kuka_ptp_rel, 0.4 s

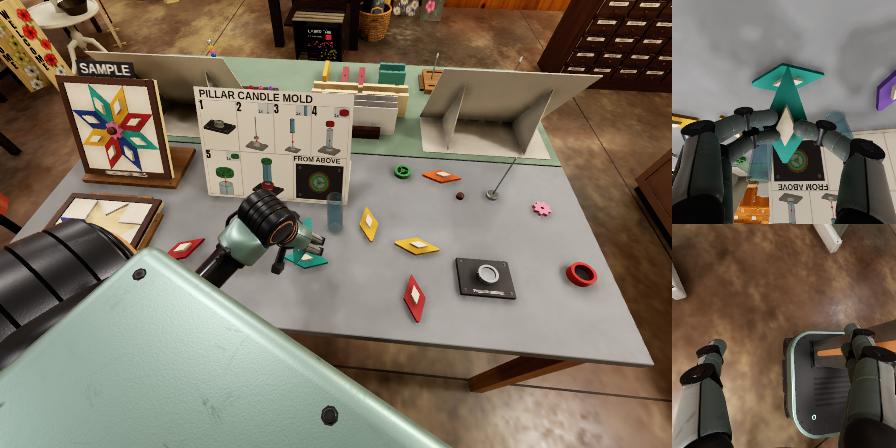R joints -41 14 72 25 -70 -107, -109 -313 630, -60 16 -78, -2 98 22, 126, tips 0 -75 146, 12 74 147, -12 74 147. L joints -18 22 135 12 -94 -63, 386 300 947, 38 8 -92, -22 98 0, 13, tips 0 18 130, 12 -14 128, -12 -11 132. Torso joints 802. Base. Head 32 55. Camera 114 36 1553, 49 30 -82, 53 -85 0

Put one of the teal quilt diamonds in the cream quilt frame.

R: PTP_REL {A1 0.06, A2 0.05, A3 -0.10, A4 0.09, A5 0.02, A6 -0.08}
L: PTP_REL {A1 -0.06, A2 -0.06, A3 0.16, A4 0.06, A5 -0.06, A6 0.11}
L: GRIP(0.0)
SET_base({forward -13.6, left 60.7, turn_left 12.43})
